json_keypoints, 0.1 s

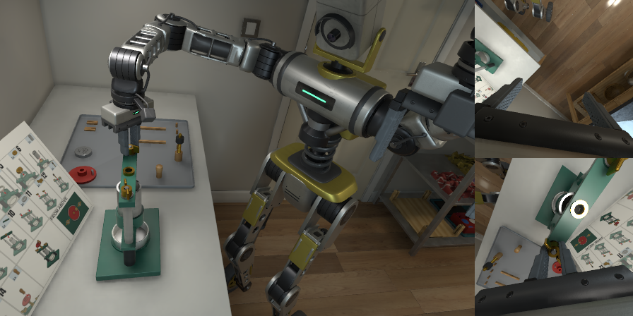R 504 -219 266, 0 0 -100, 97 23 0, 20. L 415 342 535, 0 0 -100, 0 100 0, 110. Base. Camera 813 385 739, -62 -53 -57, -72 67 17
{"right": {"points": [503.9, -218.7, 386.2, 484.6, -223.6, 266.2, 523.1, -214.6, 266.2]}, "left": {"points": [414.9, 342.1, 655.0, 414.9, 407.1, 535.0, 415.0, 277.1, 535.0]}, "base": [0.0, 0.0, 0.000]}

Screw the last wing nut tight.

{"right": {"points": [504.3, -218.7, 385.3, 494.4, -216.7, 265.3, 513.9, -221.3, 265.3]}, "left": {"points": [415.0, 342.1, 654.8, 415.0, 407.1, 534.8, 415.2, 277.1, 534.9]}, "base": [0.2, 0.0, 0.000]}
